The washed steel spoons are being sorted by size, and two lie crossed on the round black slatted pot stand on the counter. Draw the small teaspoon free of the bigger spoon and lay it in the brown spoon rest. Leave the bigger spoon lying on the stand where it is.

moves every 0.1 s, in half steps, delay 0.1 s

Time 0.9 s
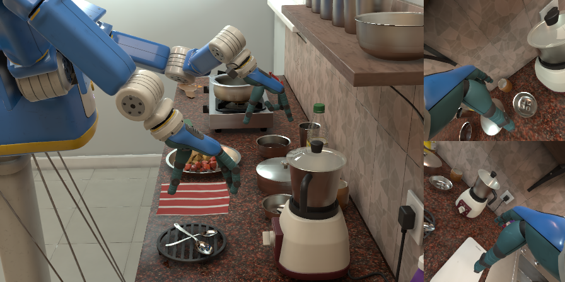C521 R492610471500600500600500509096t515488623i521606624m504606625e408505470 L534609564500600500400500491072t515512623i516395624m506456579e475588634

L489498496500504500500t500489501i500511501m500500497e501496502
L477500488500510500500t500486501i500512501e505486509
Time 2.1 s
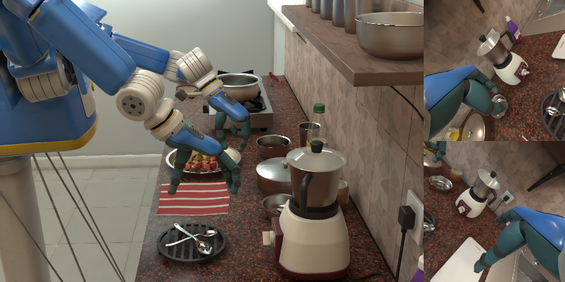C521 R493610471500600500600500509096t515488623i521606624m504606625e408506470 L509621546501600500408500540014t515475625i516436626m506456574e474592637

L449564467498538501500t501485495i502517494m500500497
L453568468500540500500t500496499i500505499m500500499
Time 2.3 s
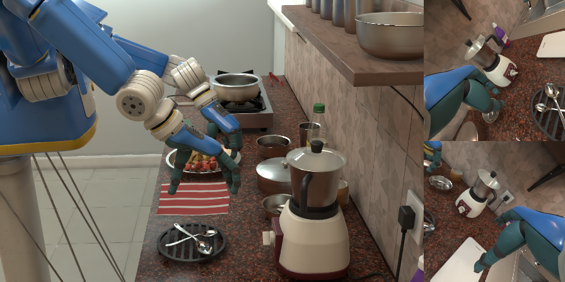C521 R493610471500600500600500509096t515488623i521606624m504606625e408506470 L504627542500600500415500552008t515470624i516438625m506456574e472595637

L457572473500538500500t501489497i502509497m500500498e487524500
L460576476500540500500t499505502i498490503m500500502
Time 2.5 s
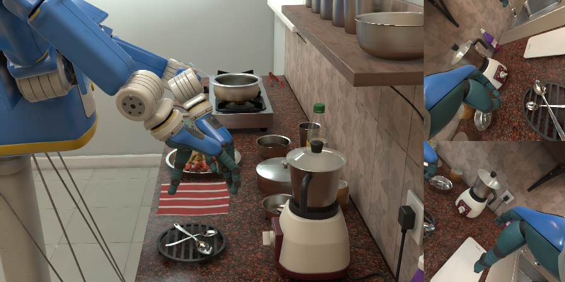C521 R493610471500600500600500509096t515488623i521606624m504606625e408506470 L499634538500600500422500563000t516463622i517448622m506456573e471599637

L465578479498538501500t500500501i500499500m500500501
L470582483498540501500t499506502i498492502
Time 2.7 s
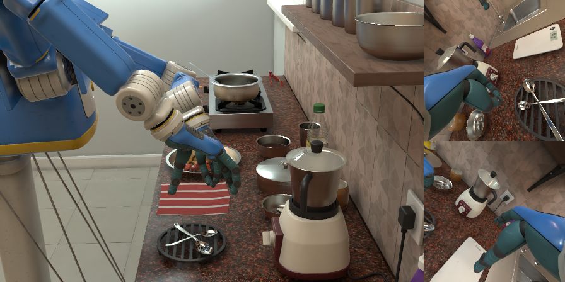C521 R493610471500600500600500509096t515488623i521606624m504606625e409505470 L496642536500600500432500573000t516462622i517447623m506456573e470601637

L479580487500538500500
L484576490499534498500
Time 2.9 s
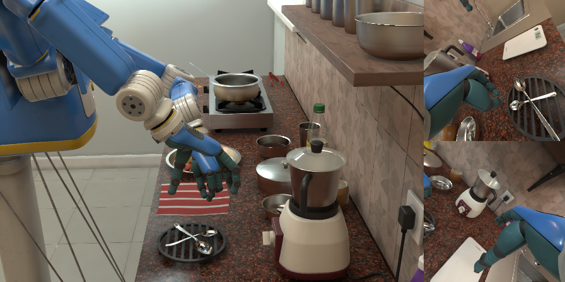C521 R493610471500600500600500509096t515488623i521606624m504606625e409505470 L493650534500600500442500581000t515465623i516444624m506456574e468603637

L488564495499528498500
L492554499498524501500
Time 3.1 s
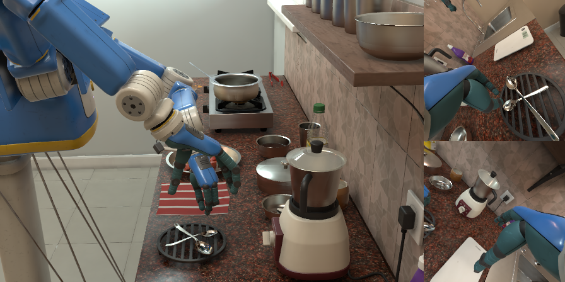C521 R493610471500600500600500509096t515488623i521606624m504606625e409505470 L491658532500600500452500588004t515467624i516440625m506456574e467605636

L496536501500518500500
L498526501500512500500
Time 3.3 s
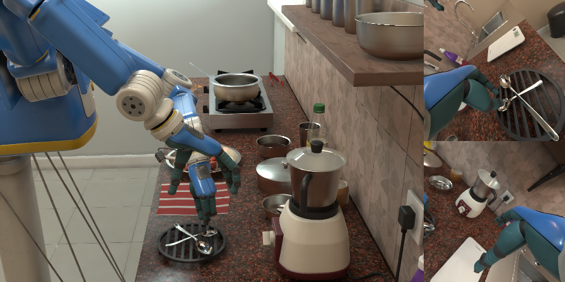C521 R493610471500600500600500509096t515488623i521606624m504606625e409505470 L490664532500600500460500592005t515467624i516440625m506456574e466607636

L498514501500508500500
hold
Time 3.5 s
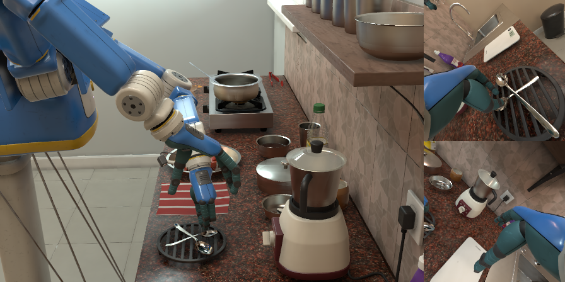C521 R493610471500600500600500509096t515488623i521606624m504606625e409505470 L490667532500600500464500593005t515468624i516440625m506456574e466607636

hold
hold
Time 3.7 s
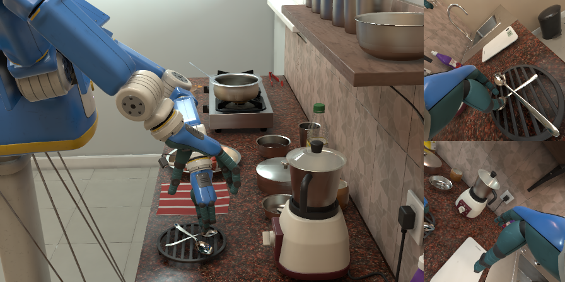C521 R493610471500600500600500509096t515488623i521606624m504606625e409505470 L490668532500600500466500594005t515468624i516440625m506456574e466607635

hold
L497496503
L495494504
hold
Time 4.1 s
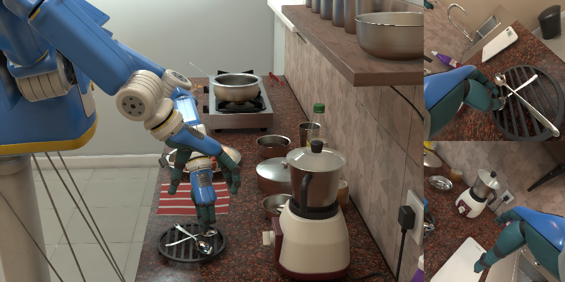C521 R493610471500600500600500509096t515488623i521606624m504606625e409505470 L490668532500600500466500594005t515468624i516440625m506456574e466607635

L497494503
hold
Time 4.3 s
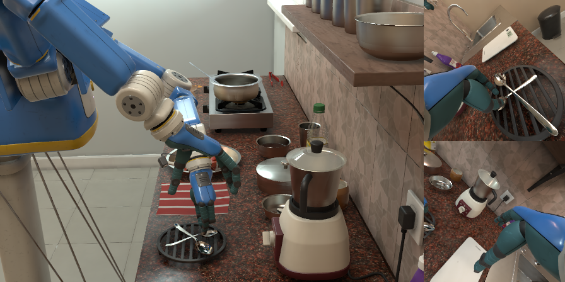C521 R493610471500600500600500509096t515488623i521606624m504606625e409505470 L490668532500600500466500594005t515468624i516440625m506456574e466607636

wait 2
L496498501
L493502501
